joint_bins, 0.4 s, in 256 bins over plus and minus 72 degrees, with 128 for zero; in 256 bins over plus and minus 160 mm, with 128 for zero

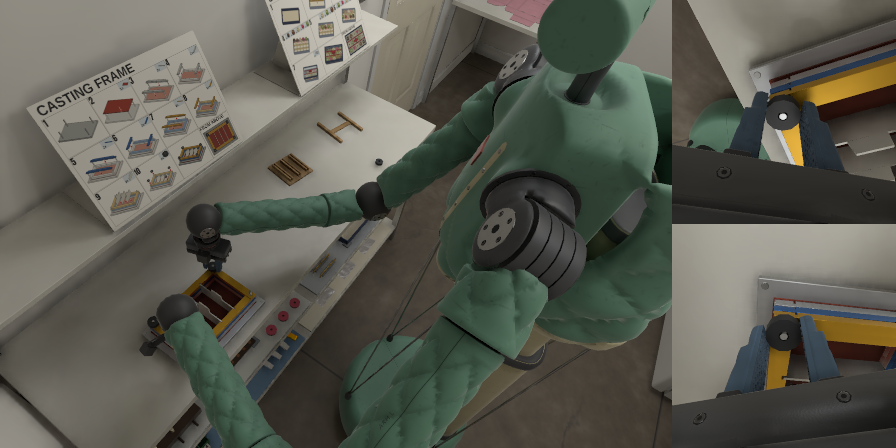R joints 27 -3 -39 81 15 -104 127, 736 117 895, -1 -1 -100, -100 -4 1, 29. L joints 25 50 -45 102 52 -85 -102, 670 370 896, 0 0 -100, 66 -75 0, 29. Torso joints 942. Base. Camera 307 741 2027, 10 -62 -78, -95 -29 12

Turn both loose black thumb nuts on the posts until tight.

128 128 128 128 128 128 128 102 128 128 128 128 128 128 128 102 128 128 128 128
